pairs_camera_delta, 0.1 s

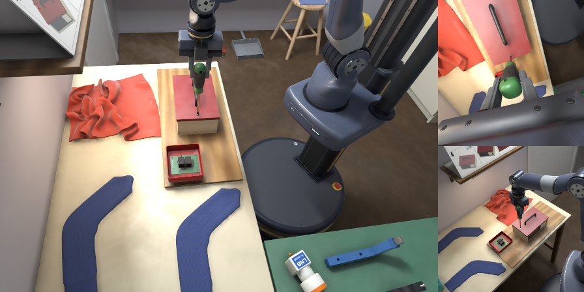R -55 -206 857, -8 60 80, 99 -1 11, 32. Base. Camera 843, 8 -60 -80

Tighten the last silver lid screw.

position x=+1 y=+2 z=+3 rotation rx=-0.5 ry=+3.6 rz=+4.8 grip=-32 | base forward=+0 left=+0 turn_left=+0.0
